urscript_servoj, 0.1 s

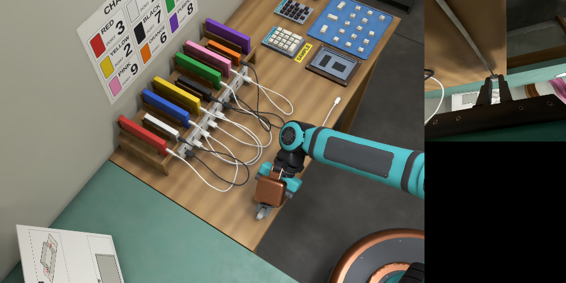R joints 12 -5 127 51 75 -120, 546 70 36, 5 75 -66, -100 6 0, 15. Camera 380 472 1199, 30 -39 -87, -86 -51 -6
servoj([0.2020, -0.0892, 2.2162, 0.8818, 1.3055, -2.0894])
rq_move(220)

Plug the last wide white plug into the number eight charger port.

servoj([0.2588, -0.1422, 2.1736, 0.8898, 1.3109, -1.9642])
rq_move(255)
